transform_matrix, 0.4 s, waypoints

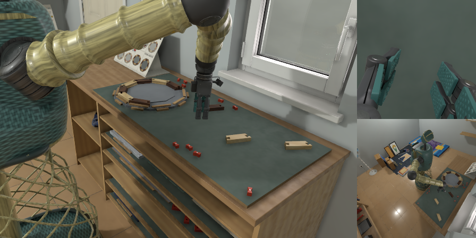R 673 -248 86, 0 1 -100, -48 -88 0, 54. Base. Camera -25 -1106 625, 50 73 -46, 84 -54 5
matrix: 0.880 -0.475 -0.005 0.673 -0.475 -0.880 0.006 -0.248 -0.007 -0.003 -1.000 0.086; gripper: 0.054
base: 0.000 0.000 0.000

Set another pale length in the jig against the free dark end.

matrix: 0.947 -0.320 0.003 0.738 -0.320 -0.947 -0.002 -0.395 0.003 0.001 -1.000 0.080
